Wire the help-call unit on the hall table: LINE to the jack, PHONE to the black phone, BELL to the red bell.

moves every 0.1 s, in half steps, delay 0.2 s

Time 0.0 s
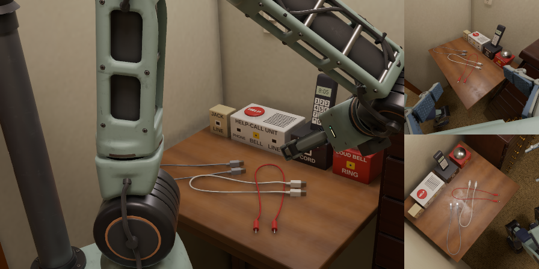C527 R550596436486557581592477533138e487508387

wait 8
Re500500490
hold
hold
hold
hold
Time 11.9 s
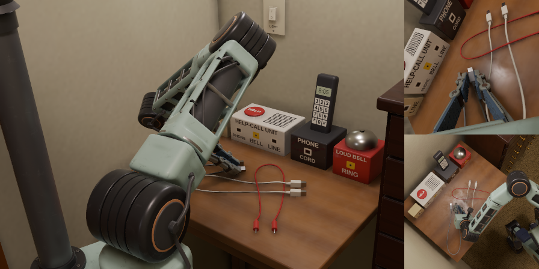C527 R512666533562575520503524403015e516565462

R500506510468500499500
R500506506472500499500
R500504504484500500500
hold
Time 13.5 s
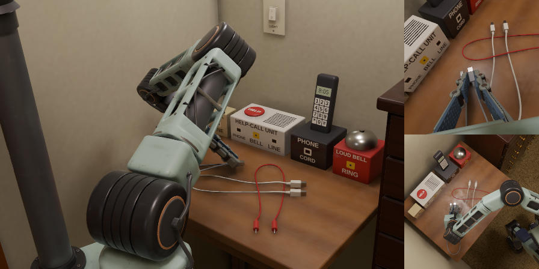C527 R510657537559580505509500400014e510567466

R469456539496472518500e516486486
R467468545496470516500
R463480549496468514500
R461486555498466508500
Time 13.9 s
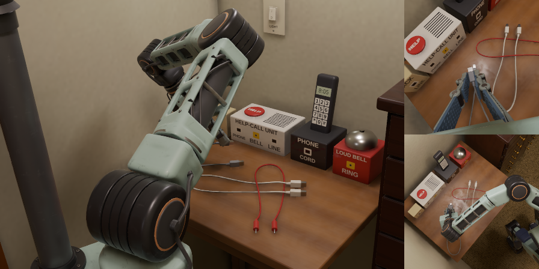C527 R503648546546588514530500404014e513563463

R461494557500466502500
R461504557504466496500
R465510557508466492500
R471514557510468490500
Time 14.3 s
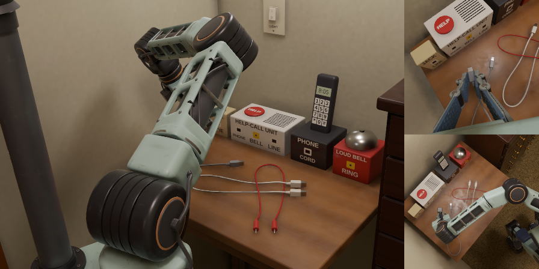C527 R495647558541588525553500415014e509565466

R479522556512468488500
R489532556514470486500
R497536556514472486500
R507536548512482490500
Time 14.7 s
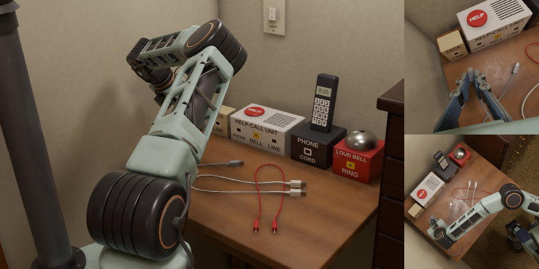C527 R491652570541581541570500429014e505569469

R515532534508490494500
R510520518
hold
hold
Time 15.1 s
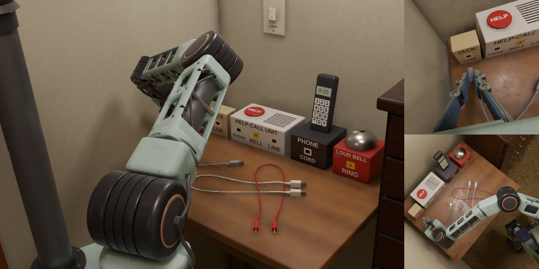C527 R493658576542578548575500434014e504574471

hold
R506500506
R512498510
R516498514500502500500
R520498516
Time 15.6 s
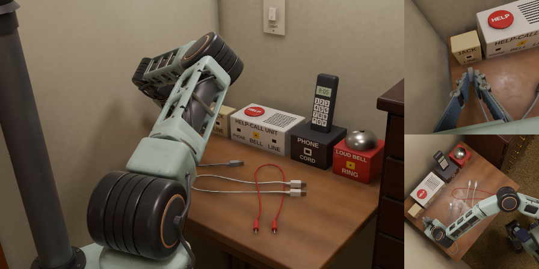C527 R494657577542578548575500434014e504575471

R516500516
R514500514
R510498512500500500500
R508500508
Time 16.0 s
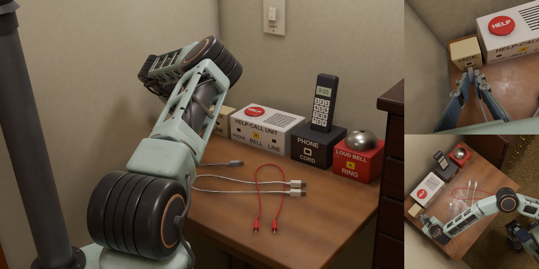C527 R497657580542578547575500433014e503577472

R506500508
R506500508
R508500508
R508500508
